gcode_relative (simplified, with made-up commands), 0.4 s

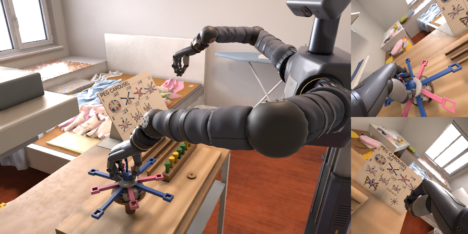R 546 -306 1147, 14 -2 -99, 98 -17 14, 0, tips 14 39 123, 21 48 125, 4 50 125, -12 51 122, -28 53 109. L 591 292 1004, 2 -2 -100, -98 20 -3, 22, tips 15 -29 124, 21 -65 126, 4 -65 125, -12 -59 122, -27 -61 109. Base. Camera 328 914 1486, 17 -89 -41, -98 -19 0

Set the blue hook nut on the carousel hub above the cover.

T2 G91 G1 X0.1 Y1.7 Z0.0 A0.0 B0.2 C-26.2 S7.4
